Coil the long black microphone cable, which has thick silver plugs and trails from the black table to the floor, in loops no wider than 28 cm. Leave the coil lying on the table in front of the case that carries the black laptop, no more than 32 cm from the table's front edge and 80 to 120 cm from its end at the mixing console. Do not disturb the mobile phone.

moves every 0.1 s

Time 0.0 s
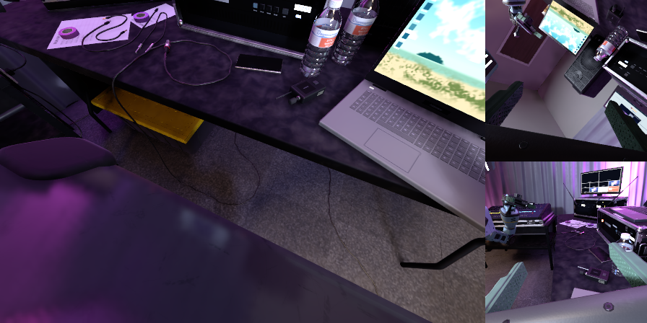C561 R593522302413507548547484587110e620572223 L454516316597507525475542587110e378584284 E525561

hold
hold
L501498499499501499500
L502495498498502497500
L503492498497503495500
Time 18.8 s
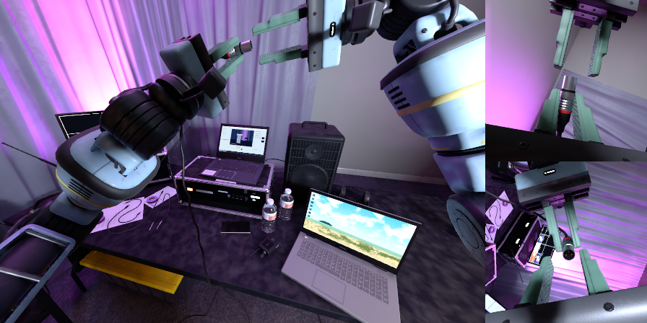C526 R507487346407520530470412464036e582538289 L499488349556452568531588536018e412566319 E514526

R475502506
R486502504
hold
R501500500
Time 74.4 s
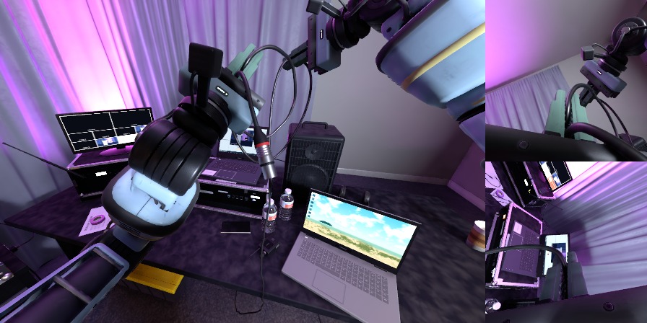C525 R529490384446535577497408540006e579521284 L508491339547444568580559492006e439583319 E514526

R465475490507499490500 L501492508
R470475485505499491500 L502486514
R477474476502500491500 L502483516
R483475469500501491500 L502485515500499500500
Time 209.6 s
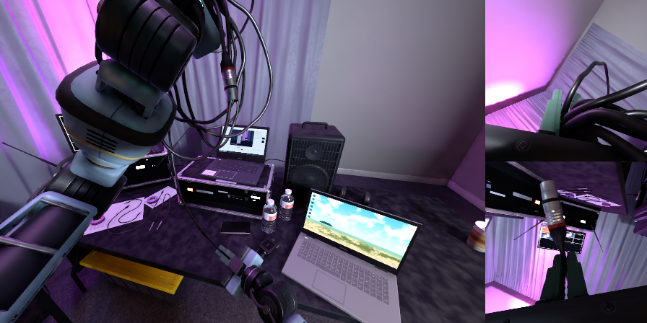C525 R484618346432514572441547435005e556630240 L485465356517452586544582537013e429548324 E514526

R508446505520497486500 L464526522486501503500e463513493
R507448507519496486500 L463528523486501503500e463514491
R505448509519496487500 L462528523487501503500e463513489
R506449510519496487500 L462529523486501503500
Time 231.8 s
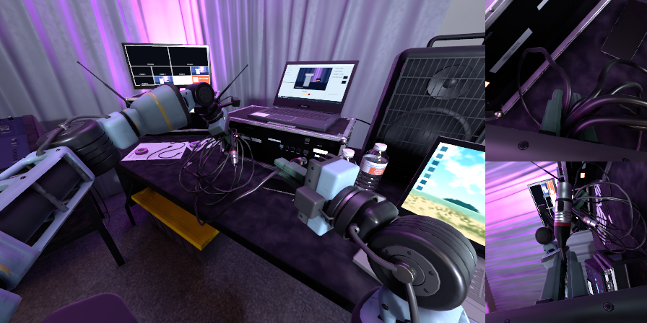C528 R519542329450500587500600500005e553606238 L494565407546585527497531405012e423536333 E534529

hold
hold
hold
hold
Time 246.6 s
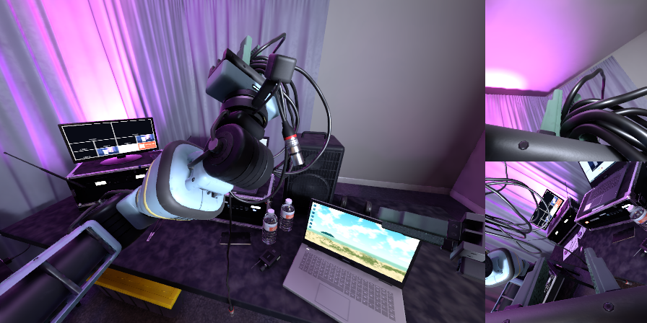C523 R564549314434519573565563543049e632593227 L505482345509430571576551540013e439562324 E514523

R514450502529491471500
R508449501528490471500
R500450500528491471500
R492450500527491471500
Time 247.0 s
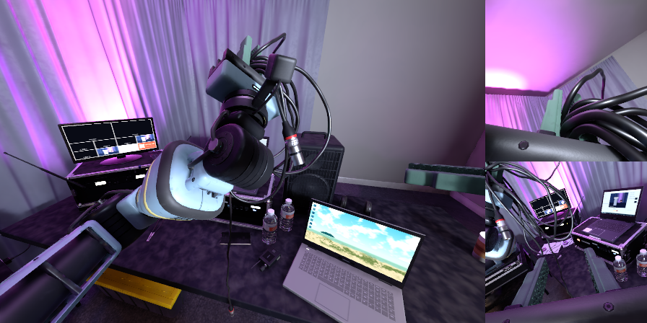C523 R567527315432518571573507568049e635580238 L505482345509430571576551540013e439562324 E514523

R486450499526491471500
R483449498526492471500
R483449498526492471500
R483449498526492471500
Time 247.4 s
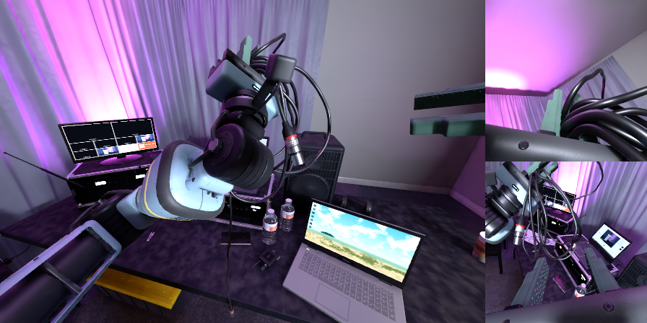C523 R559504314432522570553450568049e631562254 L505482345509430571576551540013e439562324 E514523

R483451499526492471500
R480454502525493472500
R476460506522494472500
R469470514519496472500
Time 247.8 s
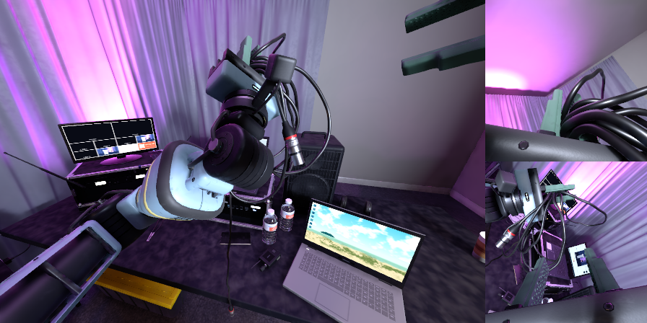C523 R550485316436527571516413547049e622541265 L505482346509430571576551540013e439562324 E514523

R463478521517499472500
R459483525516500473500
R461485524515500475500
R476491515509501484500
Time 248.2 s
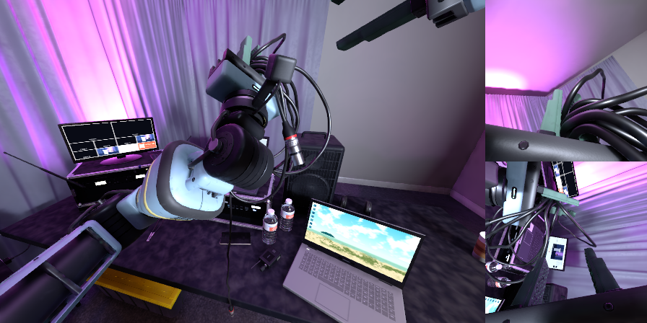C523 R533478326447534578479406527049e607523272 L505482346508430571576551540013e439562324 E514523

hold
R502500500
hold
hold
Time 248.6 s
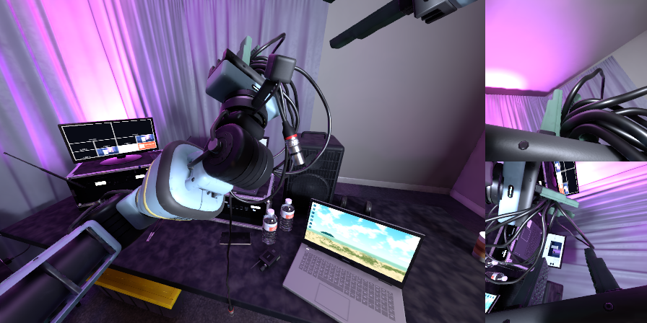C523 R533478327449534579478406527049e605521272 L505482346509430571576551540013e438562324 E514523

hold
hold
hold
hold
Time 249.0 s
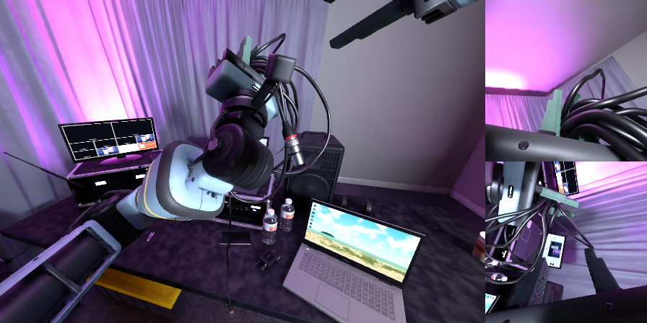C523 R533478327449534579478406527049e605521272 L505482346509430571576551540013e439562324 E514523

hold
hold
hold
hold
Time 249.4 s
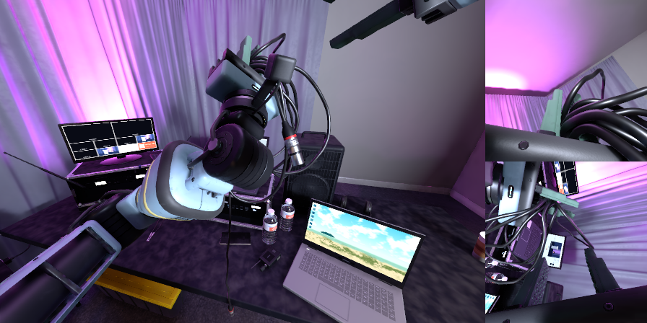C523 R533478327449534579478406527049e605521272 L505482346509430571576551540013e439562324 E514523

hold
hold
hold
R495500507504495499497
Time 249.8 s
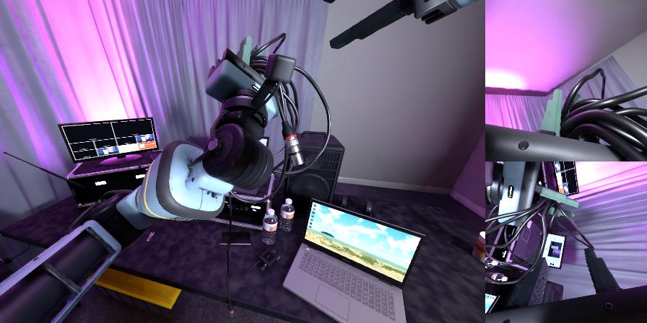C523 R532478327448534578477406525049e605521272 L505482346509430571576551540013e439562324 E514523

R490500515509491498496
R489500519510490498500
R489499518510490497497
R489500517510490497500
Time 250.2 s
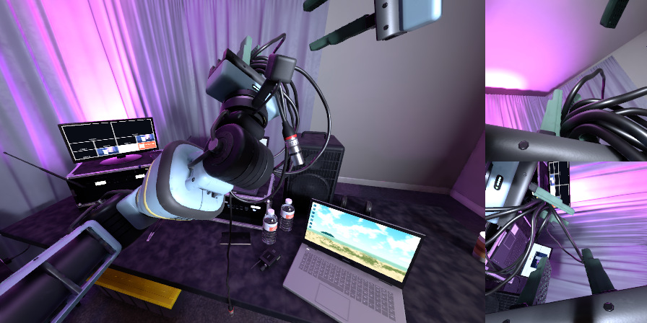C523 R528478335437525574471405507042e603527276 L505482345509430571576551540013e439562324 E514523

R488500517511490498500
R489500517511490498500
R490500516509490498500
R494500510505494498500
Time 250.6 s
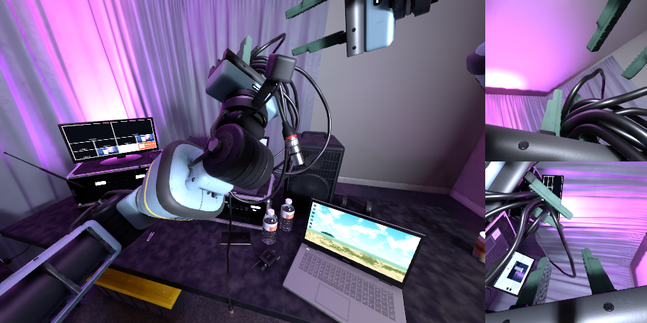C523 R523478343428517567468406489042e599532280 L505482346509430571576551540013e439562324 E514523

R498500503502498499497
R500499499501500500500
R500500499
hold
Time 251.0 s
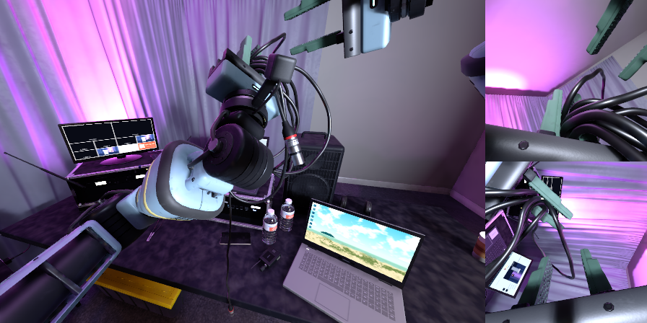C523 R523478343427517567467406488039e599532280 L505482345509430571576551540013e439562324 E514523

hold
hold
hold
hold
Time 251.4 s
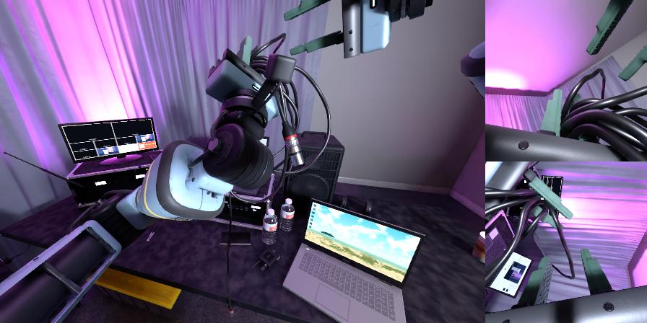C523 R523478343428517567467406488039e599532280 L505482346509430571576551540013e439562324 E514523

hold
hold
hold
hold
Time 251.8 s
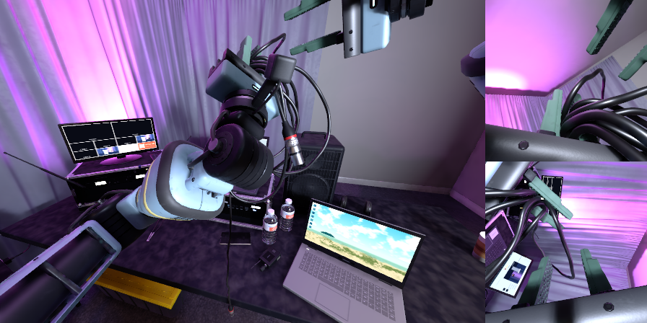C523 R523478343428517567467406488039e599532280 L505482346509430571576551540013e439562324 E514523

hold
R494501505500500500497
R488502511500500500494
R485502514
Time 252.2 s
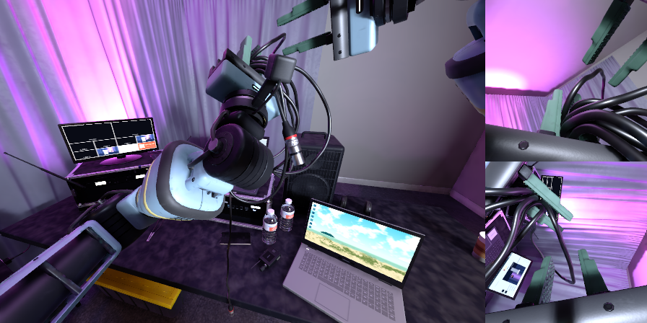C523 R520479346428517567467406488033e597532281 L505482346509430571576551540013e439562324 E514523

R485502512
R491502507
hold
hold
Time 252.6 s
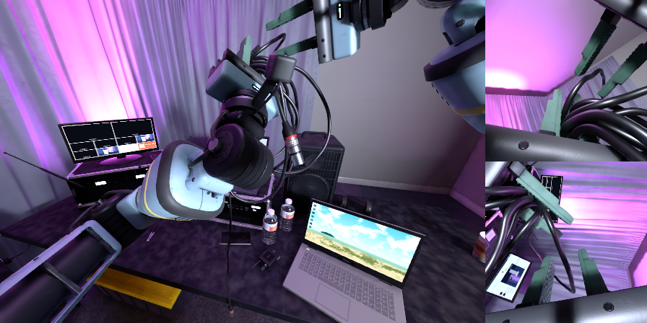C523 R516479349428517567467406488033e593531283 L505482345509430571576551540013e439562324 E514523

R501500499500500500467
hold
hold
R500499500
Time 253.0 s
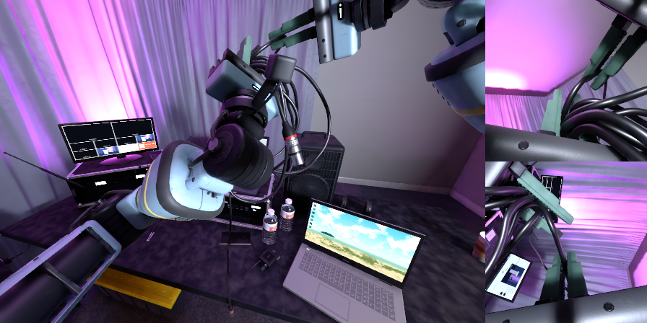C523 R516479348428517567467406488005e593531283 L505482346509430571576551540013e439562324 E514523

hold
hold
hold
hold
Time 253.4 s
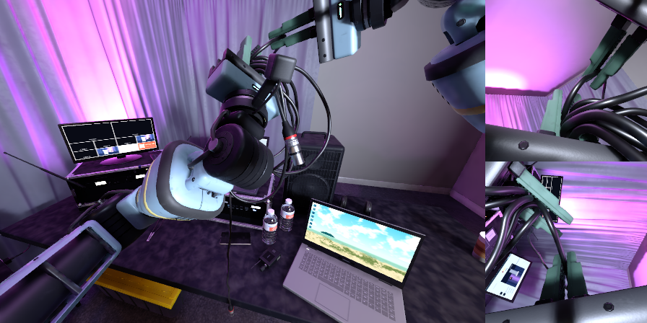C523 R516479349428517567467406488005e593531283 L505482346509430571576551540013e439562324 E514523

hold
hold
L500501501500500500537
R500499501499501500500 L500503502
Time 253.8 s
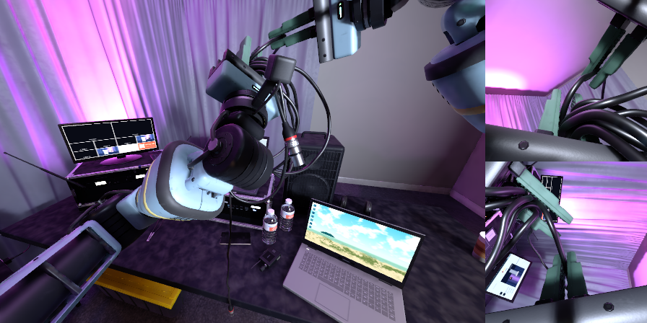C523 R516479349428517567467406488005e593531283 L506483346509431572576551540023e439562324 E514523

R498494507495505500500
R496489513491509500500
R495486516489511500500
R496487517489512501500
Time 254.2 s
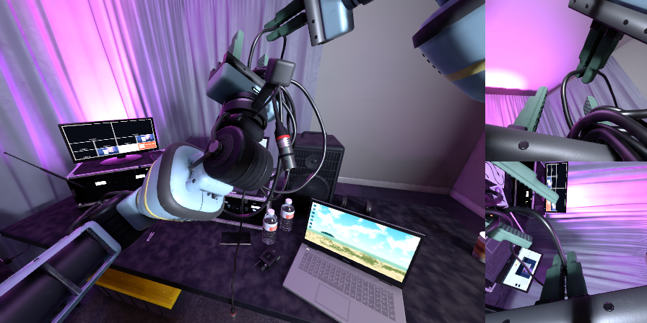C523 R515474355437526573467406506005e587522282 L505483346509430571576551540050e439563324 E514523

R501492521490512501500
R505499525491511501500
R508504528491511502500
R509505527493510502500
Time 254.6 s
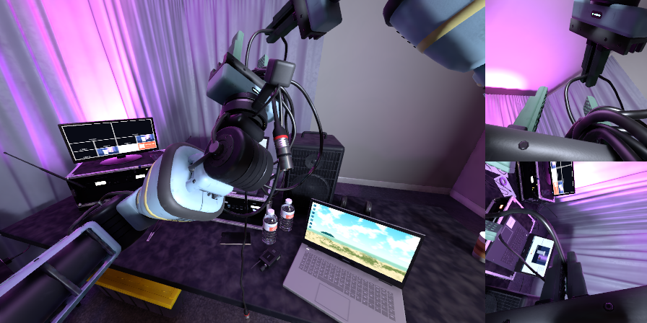C523 R518474366449536578472407524005e576513280 L506483346509430571576551540050e438563324 E514523

R506503517496506501500
hold
hold
L501499500500500500460
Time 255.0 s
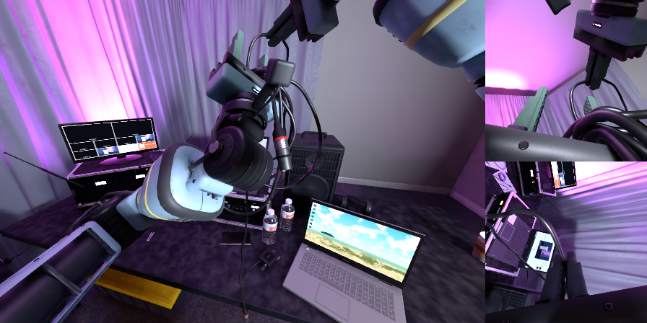C523 R519475368452537579473408527005e572511280 L506483346509430571576551540047e438563324 E514523

L500500500500500500460
L500500500499500500460
hold
hold
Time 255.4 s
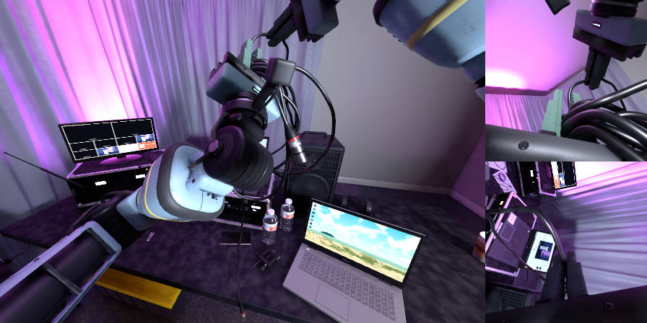C523 R519475368451537579473408527005e572511280 L506483346509431572576551540012e439562324 E514523

hold
hold
hold
hold
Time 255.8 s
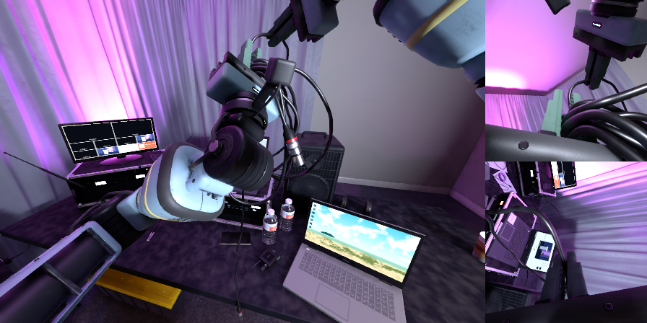C523 R519475368451537579473408527005e572511280 L506483346509431572576551540012e439562324 E514523

hold
hold
hold
hold
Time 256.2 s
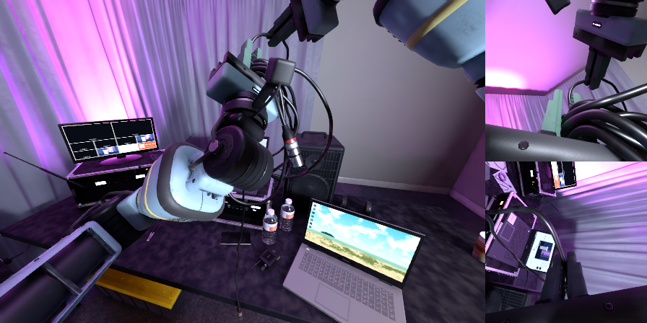C523 R519475368451537579473408527005e572511280 L506483346509431572576551540012e439562324 E514523

hold
hold
hold
hold
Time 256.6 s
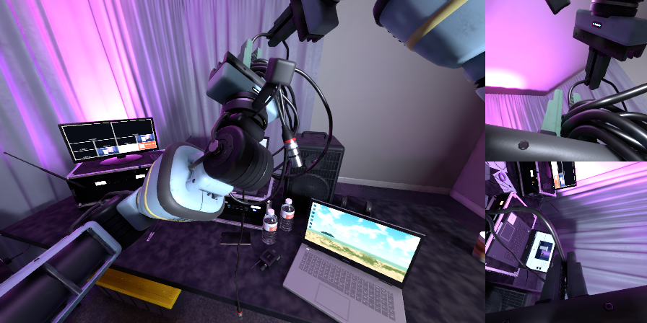C523 R519475368451537579473408527005e572511280 L506483346509431572576551540012e439563324 E514523

hold
hold
hold
hold
